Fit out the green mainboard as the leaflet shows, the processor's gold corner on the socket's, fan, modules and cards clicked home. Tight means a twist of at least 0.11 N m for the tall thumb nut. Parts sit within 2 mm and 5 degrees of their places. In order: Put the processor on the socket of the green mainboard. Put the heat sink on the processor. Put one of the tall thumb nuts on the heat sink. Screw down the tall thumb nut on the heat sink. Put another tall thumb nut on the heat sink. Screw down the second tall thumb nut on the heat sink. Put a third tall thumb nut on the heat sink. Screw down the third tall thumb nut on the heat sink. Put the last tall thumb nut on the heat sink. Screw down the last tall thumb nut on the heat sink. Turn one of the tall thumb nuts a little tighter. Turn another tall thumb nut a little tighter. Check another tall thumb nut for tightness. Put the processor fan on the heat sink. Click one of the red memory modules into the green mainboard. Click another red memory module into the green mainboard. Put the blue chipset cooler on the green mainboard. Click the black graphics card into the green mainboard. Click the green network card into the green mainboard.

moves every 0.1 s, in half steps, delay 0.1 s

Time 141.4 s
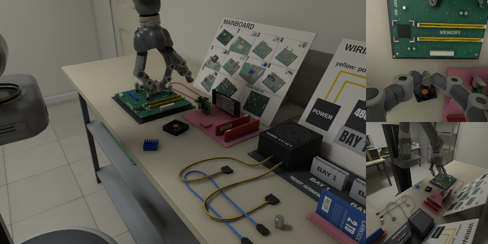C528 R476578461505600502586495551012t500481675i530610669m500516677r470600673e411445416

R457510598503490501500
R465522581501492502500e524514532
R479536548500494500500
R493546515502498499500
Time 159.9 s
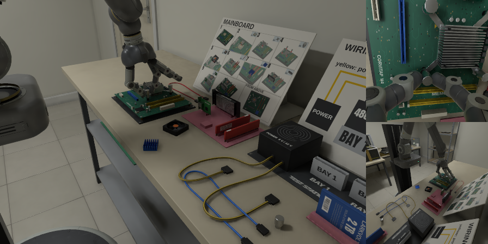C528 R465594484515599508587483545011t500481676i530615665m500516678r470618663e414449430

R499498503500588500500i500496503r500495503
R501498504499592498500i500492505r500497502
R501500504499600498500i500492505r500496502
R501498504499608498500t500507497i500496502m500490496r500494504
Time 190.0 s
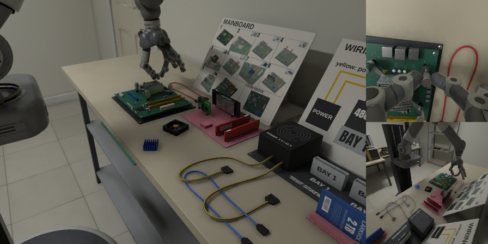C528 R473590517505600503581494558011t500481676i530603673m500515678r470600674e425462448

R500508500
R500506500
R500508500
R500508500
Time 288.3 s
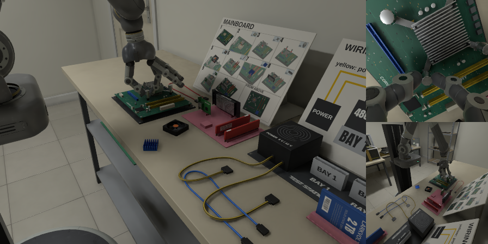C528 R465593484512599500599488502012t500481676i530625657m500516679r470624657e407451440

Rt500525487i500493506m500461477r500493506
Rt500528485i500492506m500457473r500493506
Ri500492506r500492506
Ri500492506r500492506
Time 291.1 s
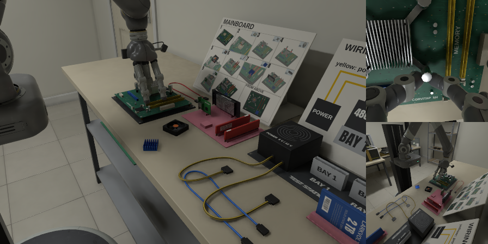C528 R463594483504599489545488411005t500483675i530595676m500512677r470595676e401456453

hold
hold
hold
R513498508t500523489m500468479
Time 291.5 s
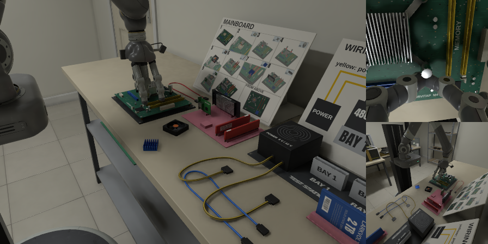C528 R462594482504599488545488411000t500488673i530595676m500503674r470595676e401456452

Rt500522489i500501500m500469480r500501499
Rt500511495i500510495m500483490r500510495
Rt500495500i500520489m500506500r500517491
Rt500485502i500521487m500520503r500522487
Rt500485502i500518488m500523504r500518488
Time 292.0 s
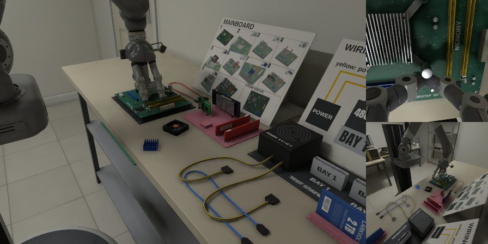C528 R462594483504599488544488411000t500486673i530608670m500507675r470606671e401456452

Rt500486502i500513489m500521503r500513490
Rt500494501m500508501r500508493
Rt500498501m500500501r500505495
Rt500501501i500505496m500496500r500504496
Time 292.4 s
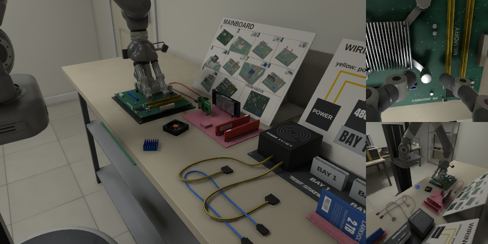C528 R464594483504599489545488411033t500472675i530620661m500529678r470621660e402456453

Ri500505496r500505496
Rt500502500
Ri500503497m500498500
R502492499r500501499
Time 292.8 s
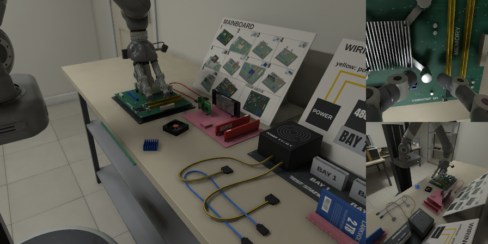C528 R463594483504599489545488411029t500473676i530624658m500525678r470624657e402456453

R507468502501500497500t500501500
R508448505
R505446502
R503460501
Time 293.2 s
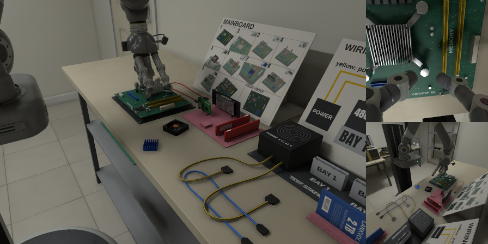C528 R465586484506599490545488411026t500474676i530625657m500524678r470625657e400454449

R500480500
hold
hold
hold
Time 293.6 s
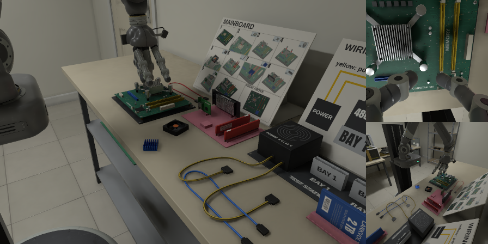C528 R465582484506599489545488411026t500474676i530625657m500524678r470625657e398452446

hold
hold
R500502500
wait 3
Rt500495502i500497502m500505501r500497502
Rt500477506i500488509m500523505r500488509
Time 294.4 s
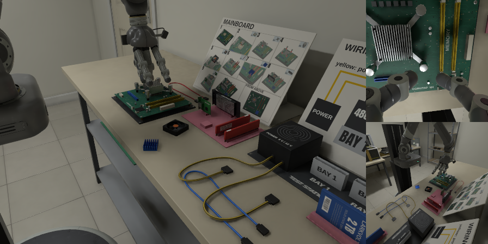C528 R465582484506599489545488411026t500474676i530625657m500524678r470625657e399452446

Rt500457506i500477516m500544504r500477516
Rt500442500i500472518m500550501r500471518
Rt500451495i500476514m500546495r500476514
Rt500467492i500485507m500529494r500485507
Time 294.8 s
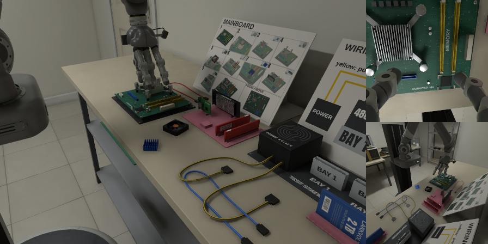C528 R465583484506599489545488411099t500439683i530605671m500561684r470605671e399452446

Rt500485495
hold
Rt500499499i500498500m500499499r500498500
R504488494500498500500t500509499i500490500m500490500r500490500
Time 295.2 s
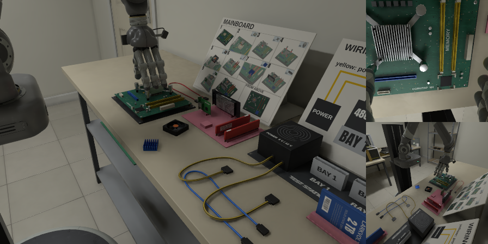C528 R465582484506599489545488411152t500408677i530590678m500589678r470590678e399452446

R509470484500496500500t500511499i500488500m500488500r500488500
R526478454503490501500t500510499i500489500m500488500r500489500
R543504419505482502500t500508500i500489500m500489500r500489500
R555520399506478504500t500507500i500489500m500489500r500489500
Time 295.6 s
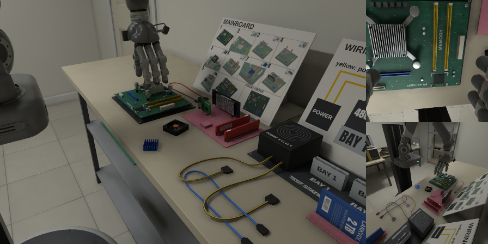C528 R468579479506599490548488413135t500418676i530578678m500577678r470578678e399450442

R558522394506476504500t500507500i500489500m500489500r500489500
R558520394506476504500t500507500i500489500m500489500r500489500
R556520397505478502500t500507500i500489500m500488500r500489500
R553520405503480503500t500508500i500488500m500488500r500489500
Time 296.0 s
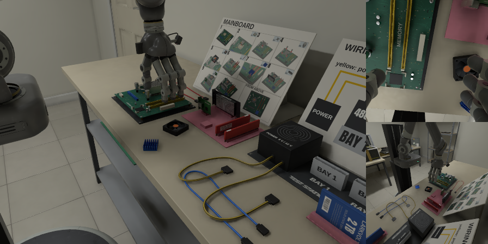C528 R480583456504600496564495423115t500426676i530565678m500564678r470565678e409449434

R545518418503482503500t500509500i500488500m500488500r500489500
R532516442503488501500t500510500i500490500m500495500r500490500
R516514469500494500500t500510500i500495500m500495500r500495500
R506514487t500510499i500497500r500496500
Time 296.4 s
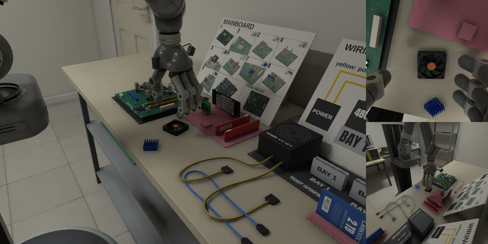C528 R490588438501600499574499432093t500435677i530552678m500551678r470552678e418450430

R502514495500498500500t500511499
R501514497t500503500i500497500m500498500r500497500
R500512500i500499500m500499500r500499500
R500512500t500502500i500499500m500499500r500499500
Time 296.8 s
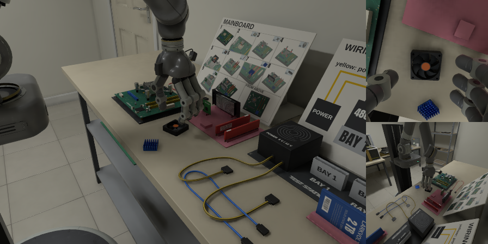C528 R491591437501600499575499434080t500445676i530549678m500549678r470549678e421452430

R500514500t500513499i500495499m500494499r500494499
R500514500t500504500i500501500m500499500r500500499
R500512500t500502500i500501500m500501500r500501500
R500508500t500498500
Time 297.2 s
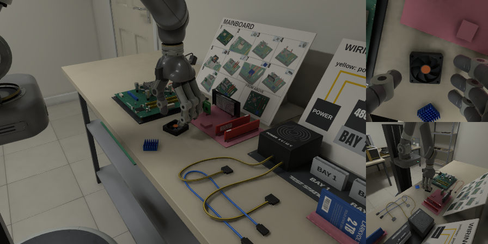C528 R491594437501600499575499434071t500451676i530546678m500546678r470545678e423453431

hold
hold
R497516499500502500500
R497530499
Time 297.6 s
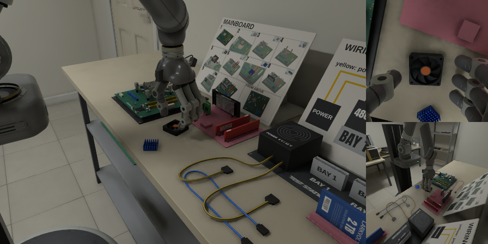C528 R491595437501600499575499434075t500449676i530548678m500548678r470548678e423453432

R499534498
R500528500t500504500i500496500m500496500r500496500
R498516501499500498500t500512500i500488500m500488500r500488500
Rt500512500i500488500r500488500
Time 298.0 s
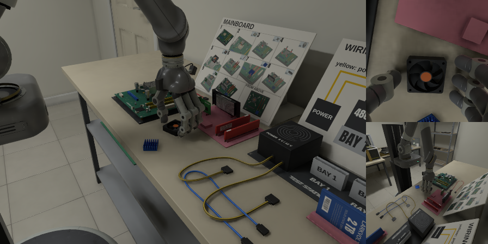C528 R491602436501600499574499433075t500450676i530548678m500548678r470548678e428456434

Rt500512500i500488500m500488500r500488500
Rt500502500i500499500m500499500r500499500
Rt500506498i500498499m500497499r500498499
Rt500512497i500496499m500495499r500496499
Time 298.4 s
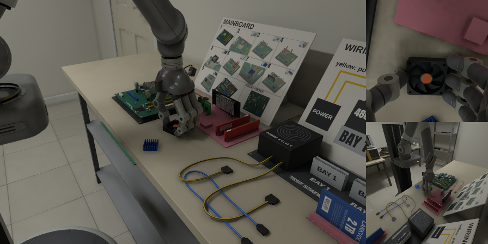C528 R491602436502600499574498433056t500459676i530537678m500538678r470537678e428456434

Rt500514497i500494499m500493499r500494499
Rt500514498i500493499m500491499r500492499
Ri500492499
R500496500t500513497m500490498
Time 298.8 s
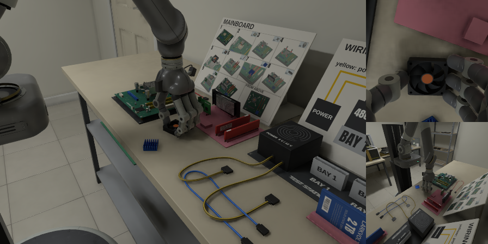C528 R491602437502600499574498433054t500461675i530537678m500538678r470537678e428456434

R500476500
R500452500
R500424500
R499406504
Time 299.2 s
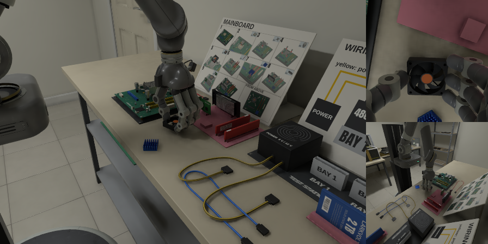C528 R491597437502600499574498433054t500461676i530536678m500538678r470536678e424454432

R492404526501504502500
R483414553499508503500
R473446580498510501500
R467478599498512501500
